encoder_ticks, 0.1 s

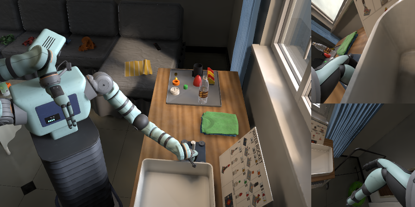R joints 148 48 -90 90 -103 105 -142, 406 -10 643, 0 0 -100, 100 0 0, 81, tips 13 -10 103, 18 89 104, 3 90 105. L joints 26 28 12 61 21 -112 130, 434 553 28, 0 0 -100, 32 -95 0, 13, tips 13 -21 105, 12 -58 106, 5 -36 62. Torso joints 293. Base. Camera 1138 -107 1242, -66 40 -63, 53 85 -2
3737,2599,1019,3068,877,3242,432,81,13,-10,103,18,89,104,3,90,105,2343,2361,2186,2746,2288,774,3525,13,13,-21,105,12,-58,106,5,-36,62,293,0,0,2048

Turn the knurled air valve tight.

3737,2599,1019,3068,877,3242,432,81,13,-10,103,18,89,104,3,90,105,2326,2368,2174,2769,2295,793,3490,0,13,-24,104,13,-52,104,6,-36,62,293,0,0,2048
